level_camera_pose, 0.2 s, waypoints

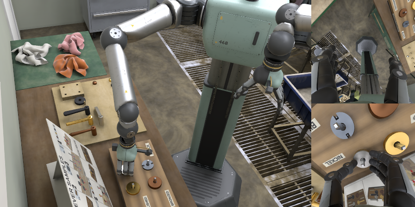R -46 1092 794, -1 100 0, -8 0 -100, 28, tips 0 -24 144, 23 23 146, 0 22 146, -23 23 146. L 402 733 830, 0 100 0, -95 0 31, 126, tips 0 76 145, 23 -74 147, 0 -74 147, -23 -74 147. Base. Camera 1160, 4 68 73, 100 -6 0
R488773448499600500492500400028t500500500i500500500m500500500r500500500 L601683457500600500405500531126t500500500i500500500m500500500r500500500 B500500500

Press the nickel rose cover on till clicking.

R489774449500600500492500400046t500488502i500506500m500509502r500506500 L600683457500600500405500531126
